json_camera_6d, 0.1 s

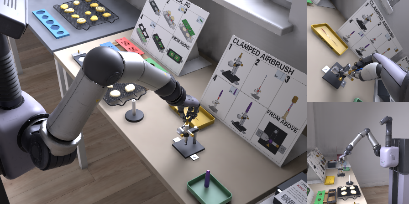R 108 53 1304, 0 80 61, 87 -29 39, 2, tips 12 32 105, 20 46 105, 6 48 106, -8 36 47. Base. Camera 972, -1 -80 -61
{"arm": {"position": [0.108, 0.053, 1.304], "rotation": [-0.485, -0.530, 0.696, 0.875, -0.293, 0.386], "gripper": 0.002, "thumb": [0.012, 0.032, 0.105], "index": [0.020, 0.046, 0.105], "middle": [0.006, 0.048, 0.106], "ring": [-0.008, 0.036, 0.047]}, "base": [0.000, 0.000, 0.000]}

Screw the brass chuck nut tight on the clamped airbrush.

{"arm": {"position": [0.110, 0.053, 1.305], "rotation": [0.088, -0.606, 0.791, 0.996, 0.047, -0.074], "gripper": 0.000, "thumb": [0.013, 0.042, 0.102], "index": [0.019, 0.042, 0.104], "middle": [0.005, 0.043, 0.103], "ring": [-0.008, 0.036, 0.047]}, "base": [0.000, 0.000, 0.000]}
